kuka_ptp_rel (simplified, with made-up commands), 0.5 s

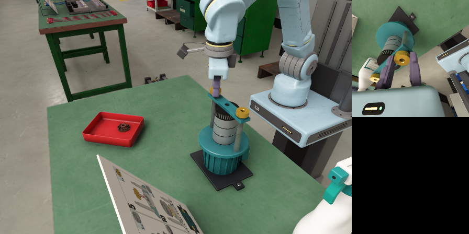R joints -9 26 12 82 -31 86 -152, 569 156 1059, 0 0 -100, -53 -85 0, 30. Torso joints 452. Camera 901 626 1364, -33 -74 -58, -90 43 -2

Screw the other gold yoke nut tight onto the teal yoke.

PTP_REL {A1 -0.11, A2 0.23, A3 -0.01, A4 -0.43, A5 -0.13, A6 0.27, A7 -0.34}
GRIP(0.2)
